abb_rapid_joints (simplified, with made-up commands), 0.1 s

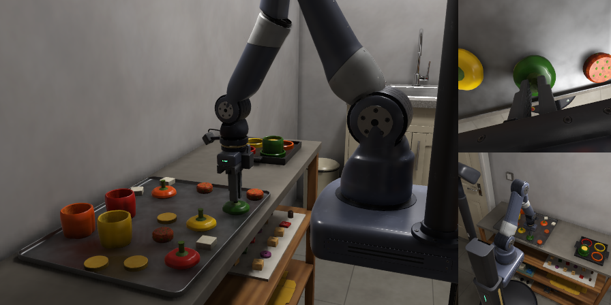R joints 5 38 113 0 29 -5, 395 -28 49, 0 0 -100, 1 -100 0, 12. Torso joints 580. Base. Camera -3 917 461, 38 -88 -28, -92 -39 -3
MoveAbsJ [4.8,37.7,113.3,-0.2,29.0,-5.0], v10, fine, tool0;
g_MoveTo 11.9;
Set_torso [580.1];
Set_base [0.0,0.0,0.0];

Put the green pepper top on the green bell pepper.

MoveAbsJ [5.0,36.3,113.2,-0.2,30.5,-5.2], v60, fine, tool0;
g_MoveTo 9.4;
Set_base [-0.1,-0.2,0.0];
